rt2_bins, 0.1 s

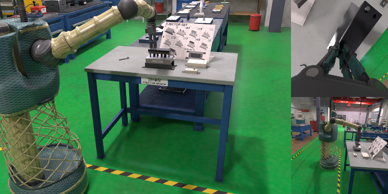R 842 -298 157, 4 -4 -100, -75 -66 0, 12. Base. Camera -621 -1765 706, 62 66 -42, 72 -69 -3

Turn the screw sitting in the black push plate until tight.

0 129 129 128 128 128 146 255 128 128 128
